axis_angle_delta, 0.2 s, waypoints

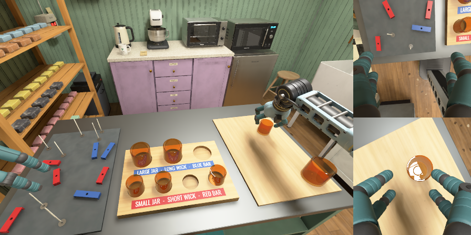R 661 -415 106, 44 -15 -88, -33 -95 0, 56, tips 18 -36 131, 19 36 131, -19 36 131, -19 -36 131. L 322 320 266, 21 0 -98, 0 -100 0, 112, tips 19 66 131, 19 -66 131, -19 -66 131, -19 66 131. Base. Camera 139 -4 548, 78 -3 -62, -4 -100 0

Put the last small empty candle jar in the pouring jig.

right position: 2.1 -2.4 -0.3; rotation: -0.51 -0.80 0.31 1.7; gripper: 5.7; index: 0.0 0.0 0.0; middle: 0.0 0.1 0.0; ring: 0.0 -0.1 0.0
left position: 0.0 0.0 0.0
base: 0.0 0.0 0.0
